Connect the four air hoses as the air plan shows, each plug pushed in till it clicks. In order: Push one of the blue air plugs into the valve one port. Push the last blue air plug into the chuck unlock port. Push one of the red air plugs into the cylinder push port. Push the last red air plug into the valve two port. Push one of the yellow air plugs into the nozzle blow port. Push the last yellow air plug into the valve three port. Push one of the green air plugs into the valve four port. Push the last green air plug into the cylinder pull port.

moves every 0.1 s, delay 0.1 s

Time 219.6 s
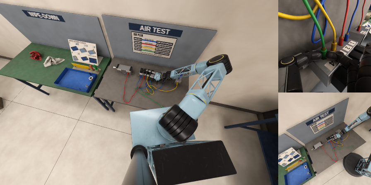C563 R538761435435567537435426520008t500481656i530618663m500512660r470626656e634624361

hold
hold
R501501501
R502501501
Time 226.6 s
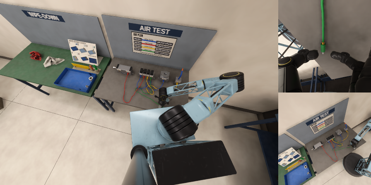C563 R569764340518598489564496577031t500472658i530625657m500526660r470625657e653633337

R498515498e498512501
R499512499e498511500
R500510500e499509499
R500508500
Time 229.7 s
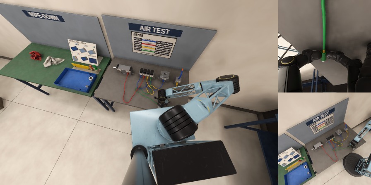C563 R568770340518598489565496576008t500481657i530616664m500512659r470604672e652640337

R500474503i500492505r500494503e505479498
R500464506i500492505r500494503e503471500
R496454509500499501500i500492505e502461502
R490450514501496502500i500492505e499459505
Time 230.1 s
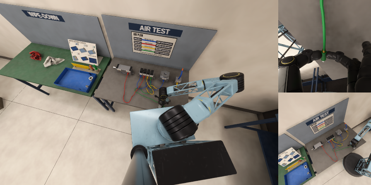C563 R568761341518598489565497576008t500481657i530608670m500512659r470598675e653633337

R483450518501493503500
R475455523501490504500e491467514
R468460527502488506500
R463466529502486507500
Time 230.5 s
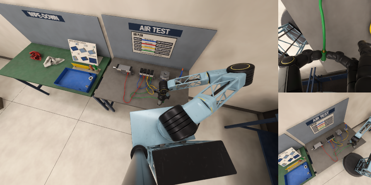C563 R562741348515599492558498581008t500481657i530600674m500512659r470595676e652617340

R459471531503484507500e480483524
R457476533504483506500e480489525
R456479532505483507500e479494523
R456481532507483507500e481493522
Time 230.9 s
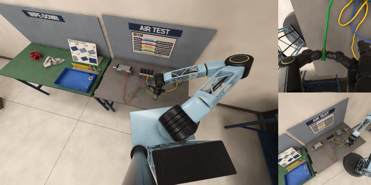C563 R546729360507600499540498592008t500481657i530600675m500512659r470595676e644609349

R456483532508483508500e484497518
R457486532509483508500e485500516
R460488531510484508500e485502514
R461491531512485507500e487506514
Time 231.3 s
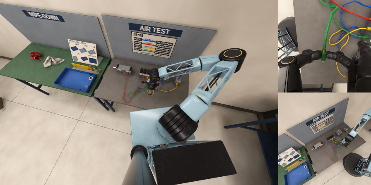C563 R528722373497600509517492598007t500481657i530600675m500512659r470595676e636607358

R463493530513485507500e490511511
R464496528513486507500
R466497527514487507500
R467499527515487507500e492519508
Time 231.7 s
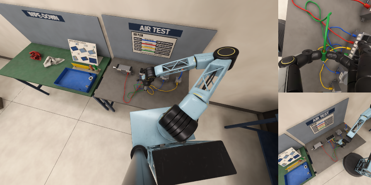C563 R513718385485596523498477597007t500481657i530600675m500512659r470595677e630610363

R467500527516487507500e495525506
R467501526517488507500e495528506
R467502527517488506500e492528508
R465504528517488505500
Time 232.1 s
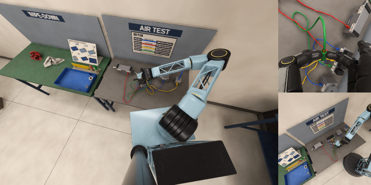C563 R499718396472588538484457589007t500481657i530600675m500512659r470595677e626617367

R462506531516487503500e484526513
R460511533515487502500e478525516
R458514535513486501500e474523517
R458518535511486501500
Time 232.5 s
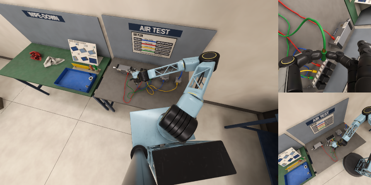C563 R483720409460577549471438573007t500481657i530600675m500512659r470595677e619627373

R458520535509486500500
R459523534507485498500e462505521
R460524534505485497500e459500521
R461526534503486497500e457498520
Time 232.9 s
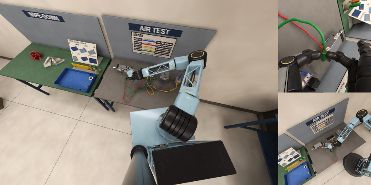C563 R466728423451572550457431558007t500481657i530600675m500512659r470595677e604630382

R462526533502486498500e451494520
R462529532503486498500e450497518
R462530532504486498500e448501516
R464532531505486498500e451510512
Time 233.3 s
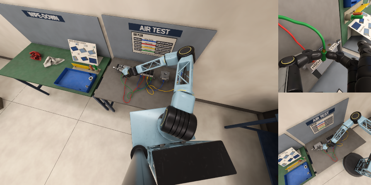C563 R449738436445572542444430545007t500481657i530600675m500512659r470595677e585628390

R466533529506487499500e453515509
R470534524507489500500e461526505
R475534518507491500500e475535500
R482530513507493500500e485539497
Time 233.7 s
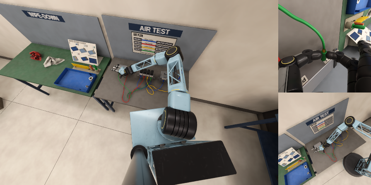C563 R435750447438570537436428529007t500481657i530600675m500512659r470595677e566633394

R488524509507495501500e493536495
R493517505505497501500e496528496
R498510502
hold
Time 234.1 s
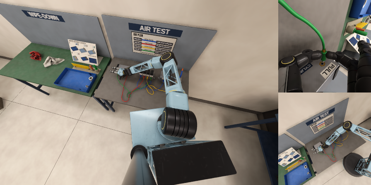C563 R428760451435566537435426517007t500481657i530600675m500512659r470595677e560645393

hold
hold
hold
hold
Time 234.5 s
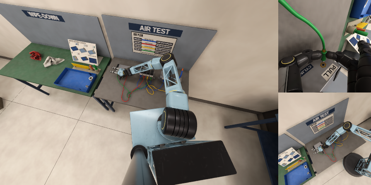C563 R428761451435566538435426517007t500481657i530600675m500512659r470595677e561647392

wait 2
R500500501
R500500503501500500500
R500500505
R501500505501499500500
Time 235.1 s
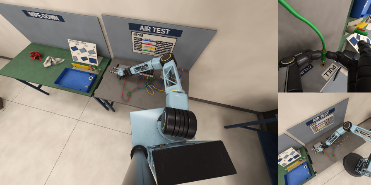C563 R428761452435566538435426517007t500481657i530600675m500512660r470595677e561647392

R501500506
R501501506
R501501506501500500500
R501500506
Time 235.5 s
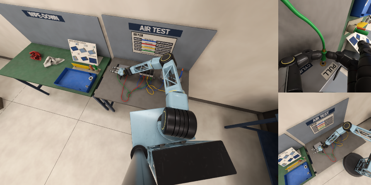C563 R429761454435565538435426515007t500481657i530600675m500512660r470595677e560647393

R502500505
R501499505
R501500505
R501500506
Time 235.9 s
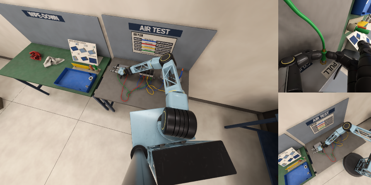C563 R429761456435565539435426515007t500481657i530600675m500512660r470595677e559647393

R502500506
R502499507
R503499509
R502500509
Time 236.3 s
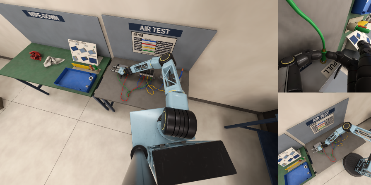C563 R430761458435565539435426515007t500481657i530600675m500512660r470595677e558646393

R503500510
R503500512
R503499513
R503499511501500499500
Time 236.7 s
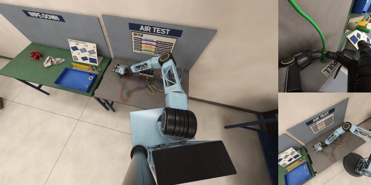C563 R430761459434565538435426515007t500481657i530600675m500512659r470595677e558646393

R503499509
hold
R502500507500500500500
hold
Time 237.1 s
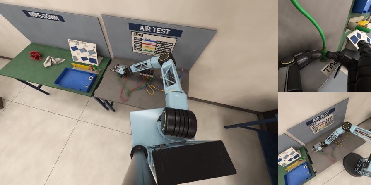C563 R430761459435565538434426514007t500481657i530600675m500512659r470595677e557645393

hold
hold
hold
Re493493502
hold
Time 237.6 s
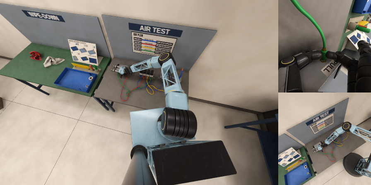C563 R430761459434565538434426514007t500481657i530600675m500512659r470595677e557645393

Re492490502
Re492491502
Re491490502
hold
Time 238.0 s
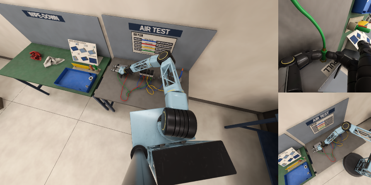C563 R430761459434565538434426514007t500481657i530600675m500512659r470595677e554642394

Re493491501
Re490492502
hold
R502499507e493493501
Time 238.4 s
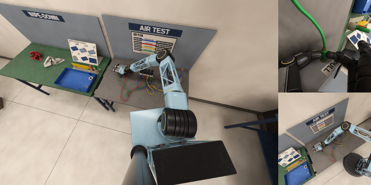C563 R430761459434565538434426514007t500481657i530600675m500512659r470595677e552639395

Re492491501
Re492492501
Re492493501
Re491493501
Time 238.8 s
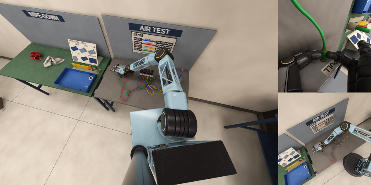C563 R430761459435566538434426514007t500481657i530600675m500512659r470595677e549636395

Re490492501
Re490493501
R502499508e491491500
Re488490500
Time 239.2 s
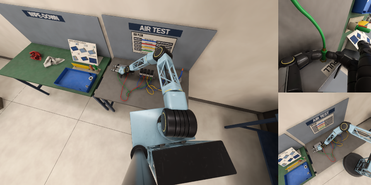C563 R430761459435566538434426514007t500481657i530600675m500512659r470595677e545632395

Re487490500
Re487491500
Re485491500
Re484489499
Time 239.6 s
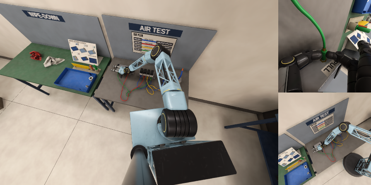C563 R430762459435566538434426514007t500481657i530600675m500512659r470595677e540628396

R501498508e479488500
Re477486498
Re476487497
hold
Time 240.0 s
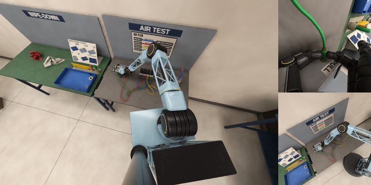C563 R430761459435566538434426514007t500481657i530600675m500512659r470595677e532623395

Re471486494
R502498508e472490495
hold
hold
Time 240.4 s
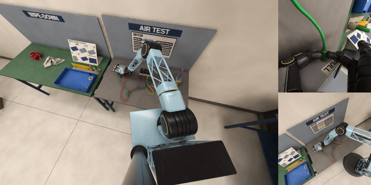C563 R430761459435566538434426514007t500481657i530600675m500512660r470595677e521618393

hold
hold
R501498508502501500500
R501498508503502500500
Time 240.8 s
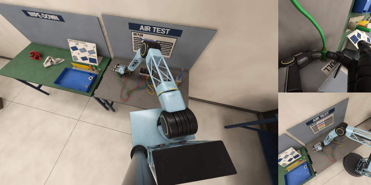C563 R430761459435566538434426515007t500481657i530600675m500512660r470595677e521617393

R500498508503502500500
R500498508
R501498509499500501500
R502497509496498501500
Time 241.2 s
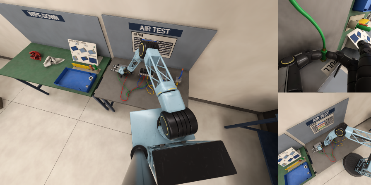C563 R430761460436565541434426514007t500481657i530600675m500512660r470595677e517616392

R502497508495496502500
R503497508496495501500
R503498506498495501500
R502498506500496500500
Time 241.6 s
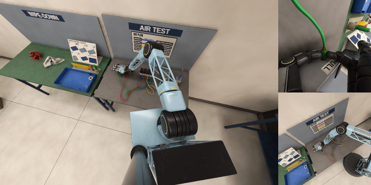C563 R430761460433566534435426516007t500481657i530600675m500512660r470595677e527620394

R501499506503499500500
R501499506504502499500
R500499507503503500500
R500499507502503500500
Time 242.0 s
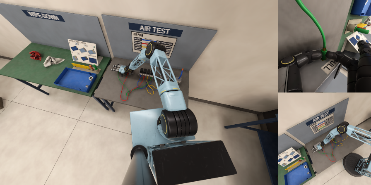C563 R430761460433566534434426513007t500481657i530600675m500512660r470595677e529621394

hold
hold
hold
R500500502500500500500
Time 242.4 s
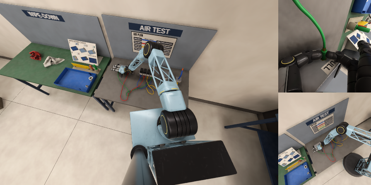C563 R431761461434566536434426514007t500481657i530600675m500512660r470595677e526620394

R500499503
R500499502
R500499501
R500499500
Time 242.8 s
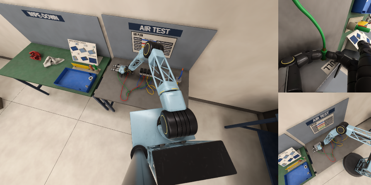C563 R430761460434566536434426514007t500481657i530600675m500512660r470595677e526619394

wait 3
R499499500
R499499499
hold
hold
R500499500
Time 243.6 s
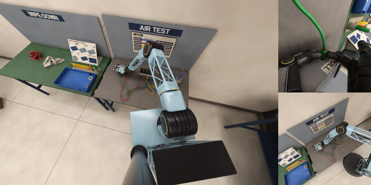C563 R430761460434566536434426514007t500481657i530600675m500512660r470595677e526619393

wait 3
R499499499t500513493m500480487
R498499498t500505497m500491495
Rt500499500m500499500
Rm500501500
R499500498500501500500
